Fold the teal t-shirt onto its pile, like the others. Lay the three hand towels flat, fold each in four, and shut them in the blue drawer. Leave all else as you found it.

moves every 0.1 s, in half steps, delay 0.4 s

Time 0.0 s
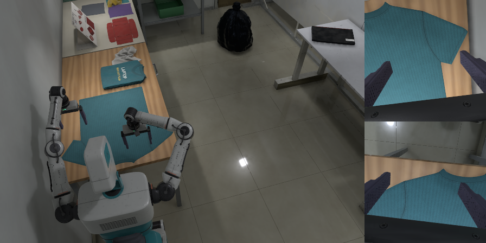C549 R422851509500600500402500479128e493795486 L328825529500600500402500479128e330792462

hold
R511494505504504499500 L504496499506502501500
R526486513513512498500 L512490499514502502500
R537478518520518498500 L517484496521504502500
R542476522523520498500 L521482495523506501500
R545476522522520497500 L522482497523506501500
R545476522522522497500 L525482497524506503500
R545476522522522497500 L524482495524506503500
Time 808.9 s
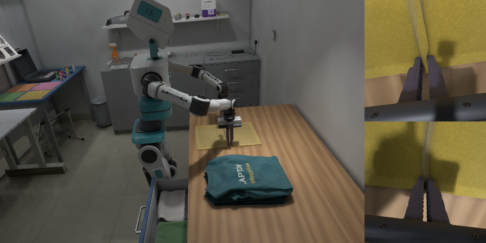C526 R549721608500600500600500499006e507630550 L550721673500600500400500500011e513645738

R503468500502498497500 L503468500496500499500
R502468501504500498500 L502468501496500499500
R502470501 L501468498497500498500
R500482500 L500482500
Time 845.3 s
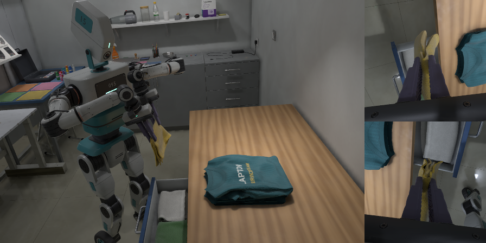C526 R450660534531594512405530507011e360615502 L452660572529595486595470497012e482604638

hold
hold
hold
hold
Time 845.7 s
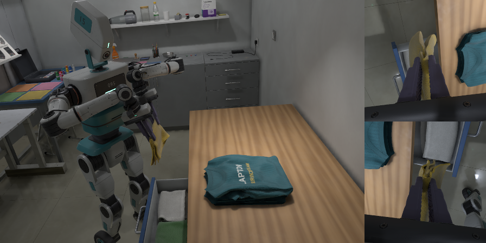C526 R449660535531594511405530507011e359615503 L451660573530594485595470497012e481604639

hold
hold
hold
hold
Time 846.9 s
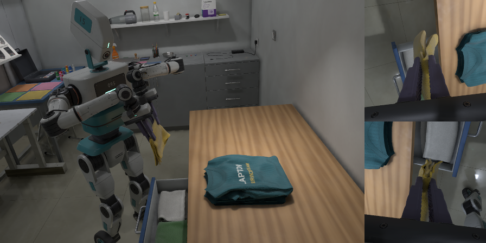C526 R449660535531594511405530507011e360615503 L451660573530594485595470497012e481604639

hold
hold
R513506470 L514506468
R527512438 L529512439
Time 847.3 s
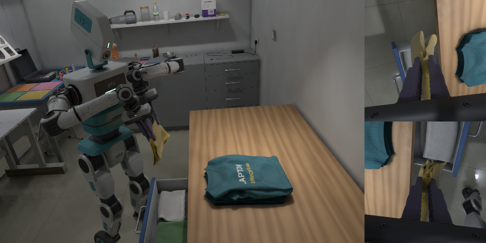C526 R449660535531594511405530507011e360615503 L451660573530594485595470497012e481604639

R532518429 L534516430
R530518435 L530518435498502499500
R524518443498502499500 L525520441
R520522447 L521524446
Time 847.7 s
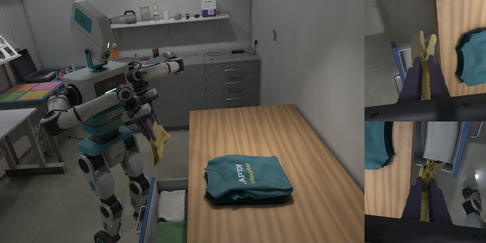C526 R451661530531594511405530507011e361615503 L453661568529594486595470497012e480605635

R514526453 L517526452
R510528457 L510528457
R505530464 L505530464498502499500
R503534467 L503534467
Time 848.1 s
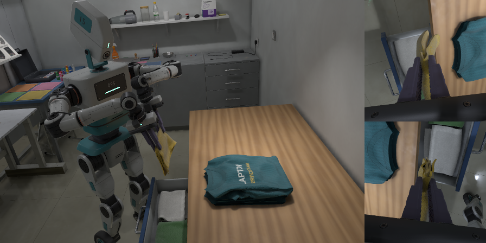C526 R457664518531594512405530508011e363617504 L459664556529594486595470497012e477607630

R502538471 L502538471
R499542474 L499542474
R500546480 L500544480e490518487
R501546486500502497500 L500548487e493520490
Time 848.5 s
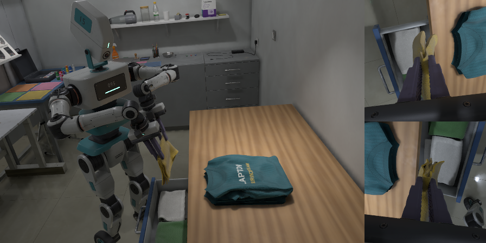C526 R459671509531594512405530508011e364619504 L461671546530594485595470496012e473610624

R503546492 L502548494500500497500e495520494
R504548498499500494500 L504548498501500496500
R507550500498500493500 L508548499499500494500
R510552500498502493500 L510552500499500494500
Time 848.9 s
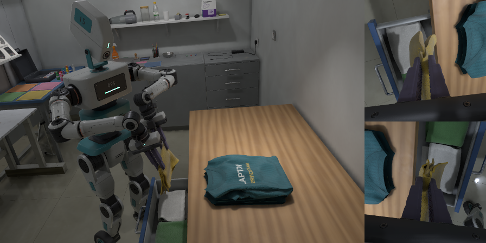C526 R459680503531594511405530508011e364623504 L462680541530594485595469496012e470615620

R513554500500502493500 L513556500500500493500
R513552500 L513550500500500493500
R508532499500500497500 L507532500
hold
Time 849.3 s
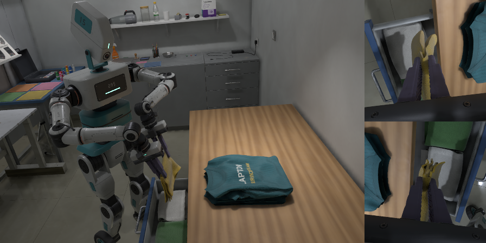C526 R460691502534593511406534508011e362629504 L463691540532593485594467497012e469620619

hold
hold
hold
hold
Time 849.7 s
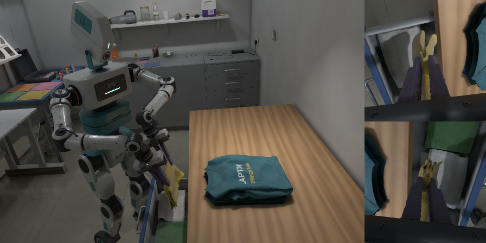C526 R463701502537592511407537508011e363634506 L465701540536592485593463497012e468625618

hold
hold
hold
hold
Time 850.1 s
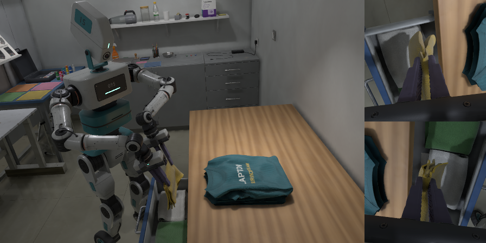C526 R463701502538592510407537508011e363634506 L465701540536592485593463497012e468625619

hold
hold
hold
hold
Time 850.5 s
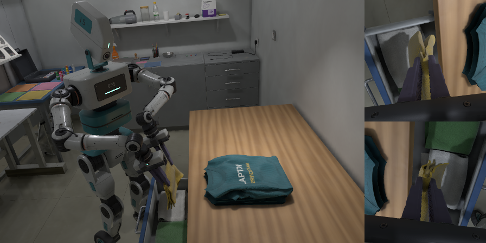C526 R463701502538592510407537508011e363634506 L465701540536592485593463497012e468625619

hold
hold
hold
hold
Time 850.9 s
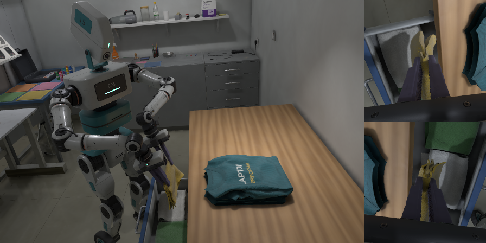C526 R463701502538592510407537508011e363634506 L465701540536592485593463497012e468625619

hold
hold
hold
hold
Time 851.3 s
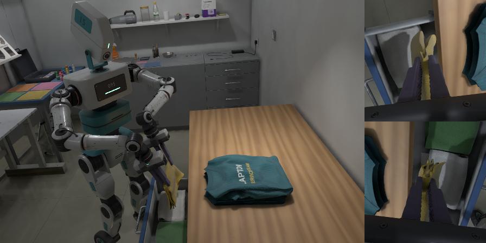C526 R463701502538592510407537508011e363634506 L465701540536592485593463497012e468625619

hold
hold
R510518500500500490500 L513520500499500492500
R523538500498502483500 L524540498498500483500
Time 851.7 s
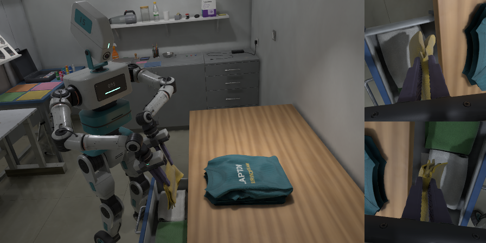C526 R463701502538592510407537508011e363634506 L465701540536592485593463497012e468625619

R528546496499502482500 L527544498499500482500
R530538498499502482500 L527538498499500482500e484512488
R527534498499502479500 L530532498500500480500
R527530498497502480500 L527528498499500482500
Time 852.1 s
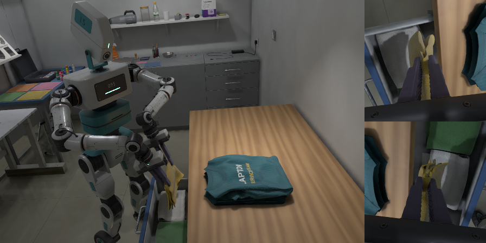C526 R464702502540591510408539508011e362635506 L466702540538591485592461497012e468626618

R528526496499502484500 L527526498499498484500
R530518498499500489500 L528520499500498487500
R526518499497500490500 L526518499500500490500
R518516499497502490500 L518516499499500492500
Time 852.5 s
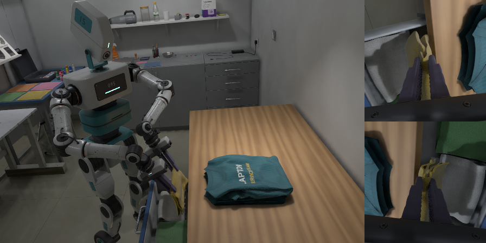C526 R470711502552585509415552509011e361642507 L472711539551585485586448497012e464630616

R508518499 L508516499
R500518500500500497500 L500520500
R497518500 L496520502
R494518501 L494518501
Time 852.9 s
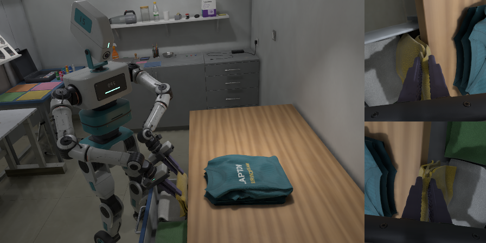C526 R476716501560580508420559509011e363646510 L478716539559580485580440498012e462633614

R490518500 L490516500
R484516501500500503500 L484516501
R479514501 L479516501500500503500
R476514502500500503500 L476514502
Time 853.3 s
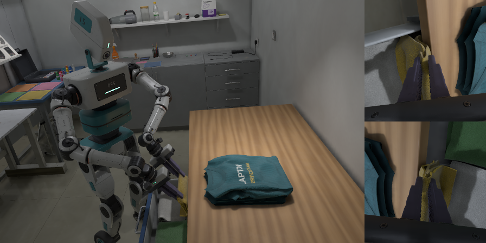C526 R476720501562578507422562509011e363649511 L479720539560578485579439499012e460636614

R472514501500500503500 L472512501500500503500
R470512502 L470512502500500503500
R479508501502500501500 L480506503
hold
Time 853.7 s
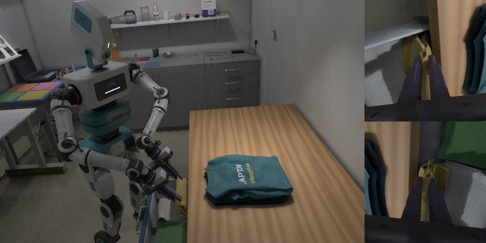C526 R473724501561579507421560509011e361650511 L476724539560579485580440499012e458639613

L500500500
hold
hold
hold
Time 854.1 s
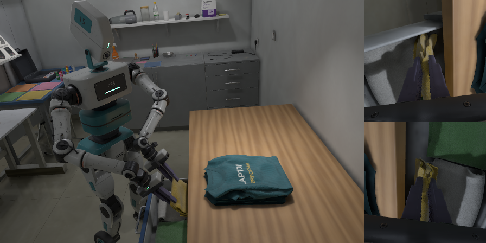C526 R468726502560580508420559509011e357651510 L470726540558580485581441499012e457640613

hold
R487498500499500504500 L487498500499500504500
R476496502500500507500 L476496502500500507500
R472496501501500508500 L473496502501500508500
R474498501501500508500 L473498502501502508500e503492500
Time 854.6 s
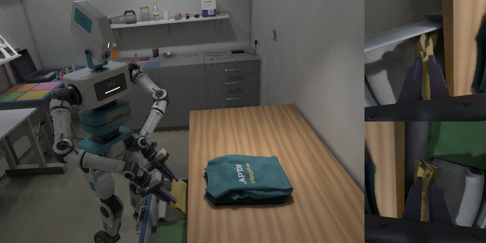C526 R468726502560580508420559509011e357651510 L470726540558580485581441499012e457640613

R477498500501498508500 L474500501500502507500e503492500
R478500503501498508500 L476500502500500510500
R479500501501500508500 L479502501500500510500
R480502500501500508500 L482502501501500508500
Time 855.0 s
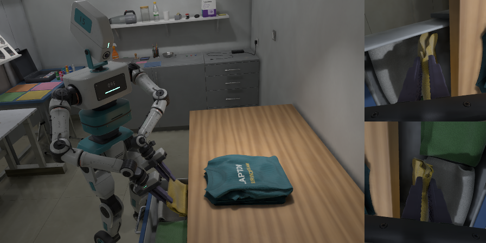C526 R462726502555583508416554509011e354648508 L465726540553583485584446498012e457639613

R483504502501498511500 L483506502501500511500
R483508502500498513500 L483510502500500513500
R486514502500500513500 L486516502500502513500
R487522500500500513500 L484520501500502513500
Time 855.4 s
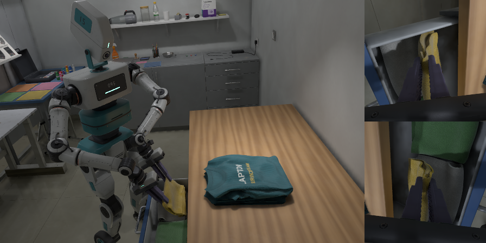C526 R458726502550586509414550509011e353647507 L460726540548586484587451498012e458639613

R487526500500500513500 L487524500500500513500
R490526500501500511500 L489526501499500512500
R493516500 L494516501500500507500
R497506500500500503500
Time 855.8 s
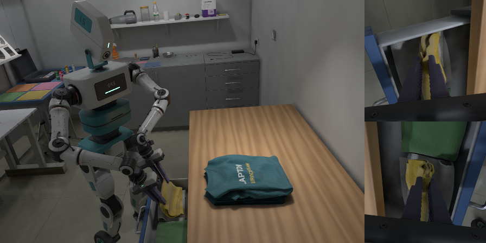C526 R455728502542590510409541508011e354646507 L457728540540590485591459497012e459640614

hold
hold
hold
hold
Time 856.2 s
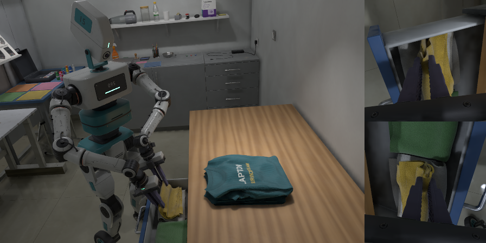C526 R453732502536593511407536509011e358647509 L455733540535593485593465497012e459643616

R494514501501498508500 L494516501501502508500
R489530501501498516500 L489530501501502516500
R489534501501498518500 L490534503501502518500
R490532500501498518500 L492530501501502518500
R493528500501498516500 L493528500499502517500
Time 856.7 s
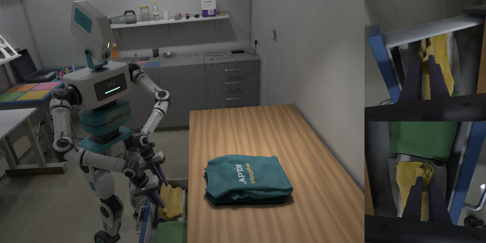C526 R453733502535593511407535508011e358647509 L455733540534593485594465497012e459643616

R496526499499500514500 L494526501501502516500
R498524499499500514500 L496524502502502514500
R497522500500500513500 L497522500500500513500
R497514500501500508500 L500514500
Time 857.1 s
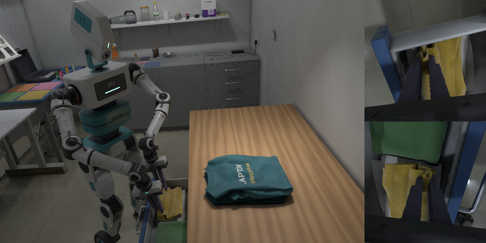C526 R450740503523597513403522507010e366649512 L453740541521597485597478495012e459647618

L502506501500500503500
R498502499499500502500
hold
hold
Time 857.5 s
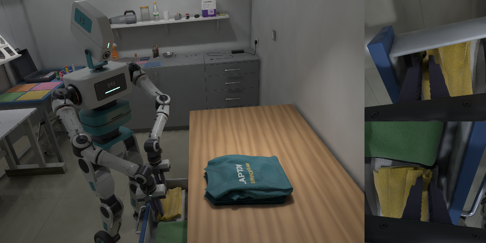C526 R450745503513598513401512507010e375650518 L452745540511598485599488494012e458650619

hold
R502504497500500503510 L503502502502500504510
R502502497501500506516 L506502502504500505514
R504500498501500508500 L509500504504500505500
R505500496501500508528 L508498503502500507521
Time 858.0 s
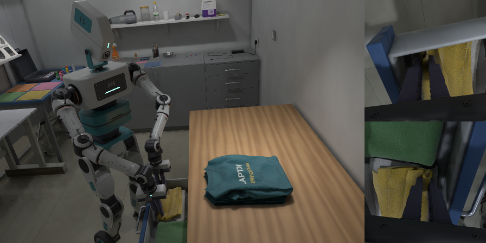C526 R450744503513598513401512507010e376650518 L452745540511598485599488494012e458650619

R508494499500500507500 L510492500501500508500
R508486499500500507500 L508486499501500508500
R506474499500500507500 L506474499e513482503
R507464500 L506462499500500503500e519474502
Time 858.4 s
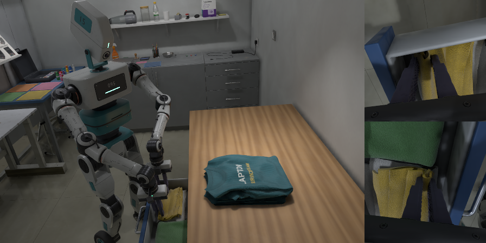C526 R450744502509599514401509507019e380650521 L453745541508599486599491494026e458650619

R508452499499500502500 L506452499500500503500
R507444500500500503503 L507444500500500503503
R510442500499500502500 L510442500502500501500
R513442500498500499504 L513444503501500498504
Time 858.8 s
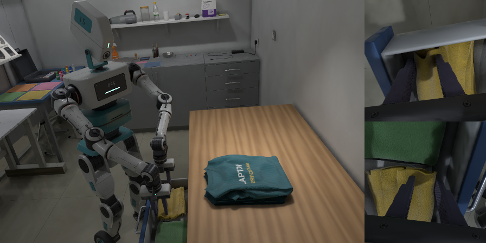C526 R452740502504599514400503507038e387646525 L454740541502599487600497494039e462647620

R514440501 L515442504502500497500
R518438503498500499500 L518438506
R520438503497500498500 L520436507504500498500
R522436501497500498503 L522436507504500498503e516458505
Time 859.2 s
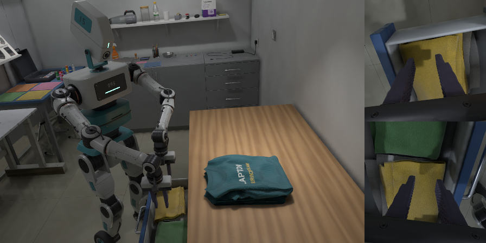C526 R454730502503599513400502507038e385642521 L456730541501599487600498494041e465643621

R523432503 L524434508502500497500
R524434505500500497500 L524436508
R516460505 L515460507
R504488501 L506486502
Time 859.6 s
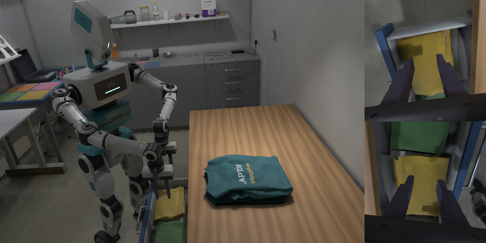C526 R457716503504599511400503506042e384636518 L460716542503599488600496494043e469636623

hold
hold
hold
hold
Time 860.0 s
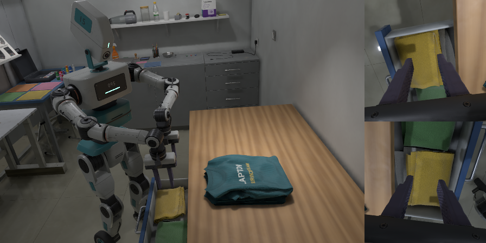C526 R462703503506599510400505506045e386630518 L464703544505599489600495494046e473629625

R500502500 L498502499
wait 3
R484502505496500495493 L494496511
R465502513494502488500 L491490521
R452502516495502484500 L491486526
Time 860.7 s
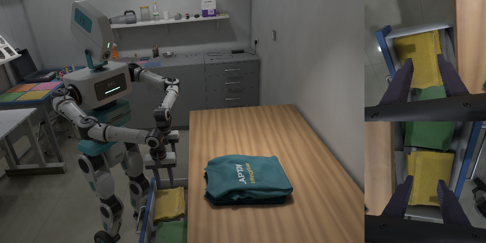C526 R462704503506599511400505506045e386630518 L465704544505599490600495494046e473629625

R451502518496500482494e402504453 L489484527
R443506525494500478500e389502458 L489482534
R438508528492502474493 L487478540
R438510528493502472500 L484476541
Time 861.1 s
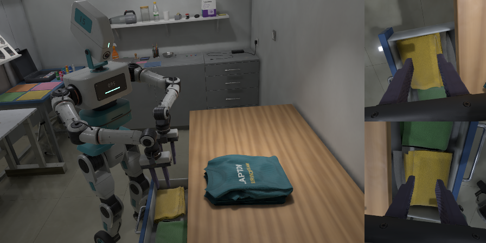C526 R457704505512599507401511507038e377631512 L463702546505599489600495494046e474628627

R445512529493500472494 L485476539
R454514528493500472500 L488478539
R459516527495500474495 L488478539
R462522526497500478500 L488476539e513484525
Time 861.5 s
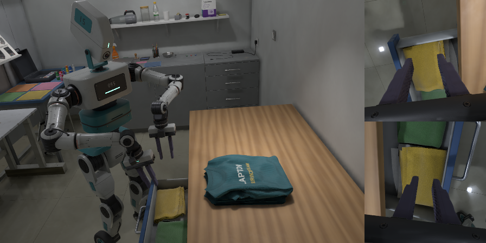C526 R443706510532595500406532507026e347632502 L460697555505599489600494494046e480626634

R468532526497498480495 L490476540e511480521
R471544525499498479500 L490476540
R471554525500500480500 L491476538
R475556523500500480500 L490474536
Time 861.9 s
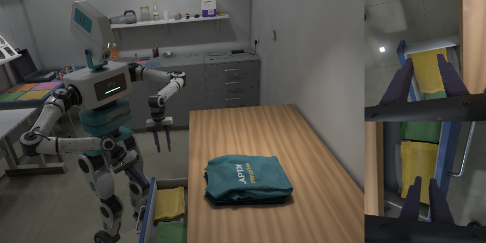C526 R434709515549587496413549506015e331634502 L457693563505599489600495494046e482624639

R481552518499500482490 L491480531
R489542511498500483500 L495486524
R497534508498500486500e477536523 L497490518
R500532507499500489500e472550534 L498490516
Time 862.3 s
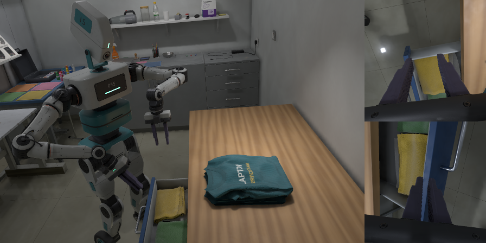C526 R427720522563577496423563505010e317640506 L455687572505599489600495494046e486620647

R499536504499500492500e473560542 L495490516
R502542501499500494500e480560543 L495490519
R506544502499500494500e490556540 L497492518
R509544502499500494500e496552538 L498492516
